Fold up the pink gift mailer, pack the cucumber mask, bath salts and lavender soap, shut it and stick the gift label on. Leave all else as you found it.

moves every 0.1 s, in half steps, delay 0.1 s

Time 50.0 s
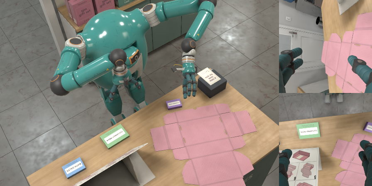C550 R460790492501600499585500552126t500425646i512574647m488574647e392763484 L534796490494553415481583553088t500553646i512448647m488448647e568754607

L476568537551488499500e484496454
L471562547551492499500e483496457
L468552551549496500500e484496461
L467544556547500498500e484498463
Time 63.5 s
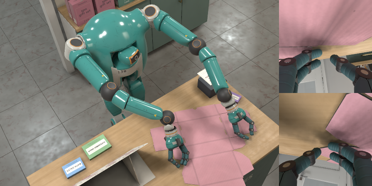C550 R523856433524572435583519552014t500483646i512513645m488515647e441796498 L609856469549563440585481549015t500517646i512486645m488484646e553797569

R468500545502514508500i500508503 L444502522507510502500i500496502e531458531
R447500536502516510500 L439502513507512504500i500494503m500501500
R440500525502516510500i500509503 L440500507507512504500i500492503
R445502520502514510500i500508503e475480484 L442500508507512504500i500490503
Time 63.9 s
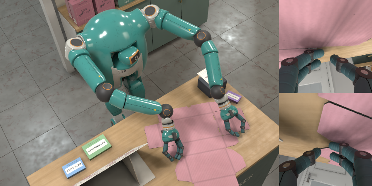C550 R515855442514574434587523544015t500483646i512515646m488515647e437792494 L597856473544566439589480542014t500517646i512489645m488484646e560790576

R451504517502512510500 L450502513507510504500
R452506514502512510500 L452502514509508504500i500491503
R457506511505510511500i500503501 L454502516509506502500i500491503
R461506508505508511500 L454504516509504502500
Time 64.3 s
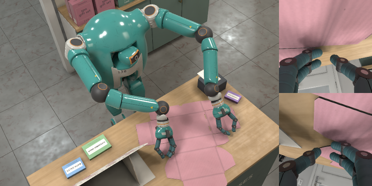C550 R504855445504575434589528537017t500483646i512519648m488515647e432789491 L587856475538570440592480535015t500518646i512486646m488484646e562786579

R464506505503508512500i500502501 L459504519509502504500
R466506502503506512500 L460504520509500504500i500491502
R469506502503504512500i500501500 L463504524507500502500
R476506502502504510500 L467504523507500502500
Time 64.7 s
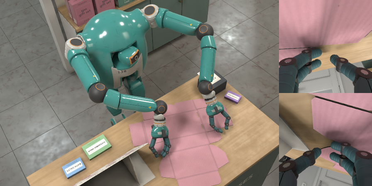C550 R498855446496576435588533534016t500483646i512518647m488515647e429788490 L578856479536574443592480533016t500518646i512484647m488484646e563783580

R484506502i500501500 L479506516i500492502
L491506506
R496504499i500501501 L496506501502500501500
hold
